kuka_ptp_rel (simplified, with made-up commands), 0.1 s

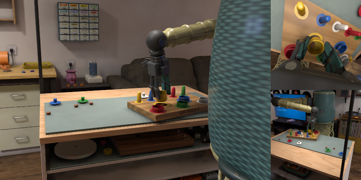R joints 96 40 78 127 86 94 -90, 565 -112 99, 5 -22 -97, -7 -97 22, 47. Torso joints 615. Camera -240 675 380, 76 -61 -24, -62 -79 2

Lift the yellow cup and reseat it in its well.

GRIP(36.7)
